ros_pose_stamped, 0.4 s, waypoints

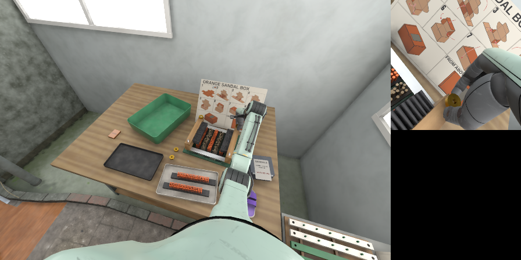R 805 117 122, 1 -1 -100, 90 44 0, 11, tips 20 34 149, 21 76 150, 9 53 79, -13 50 71. Base. Head 28 48. Camera 100 37 811, 59 31 -74, 47 -88 0
pose: {position: {x: 0.8053, y: 0.1174, z: 0.1220}, orientation: {x: 0.531, y: 0.847, z: -0.002, w: 0.007}}
gripper: {position: 0.0109}
thumb: {thumb_x: 0.0197, thumb_y: 0.0344, thumb_z: 0.1487}
index: {index_x: 0.0207, index_y: 0.0761, index_z: 0.1500}
middle: {middle_x: 0.0085, middle_y: 0.0526, middle_z: 0.0790}
ring: {ring_x: -0.0133, ring_y: 0.0498, ring_z: 0.0707}
base: {forward: 0.0000, left: 0.0000, turn_left: 0.000}
head: {pan: 0.488, tilt: 0.837}

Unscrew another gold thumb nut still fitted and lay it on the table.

pose: {position: {x: 0.8010, y: 0.1241, z: 0.1454}, orientation: {x: 0.507, y: 0.862, z: 0.001, w: 0.002}}
gripper: {position: 0.0000}
thumb: {thumb_x: 0.0207, thumb_y: 0.0500, thumb_z: 0.1446}
index: {index_x: 0.0229, index_y: 0.0614, index_z: 0.1457}
middle: {middle_x: 0.0085, middle_y: 0.0536, middle_z: 0.0760}
ring: {ring_x: -0.0133, ring_y: 0.0508, ring_z: 0.0677}
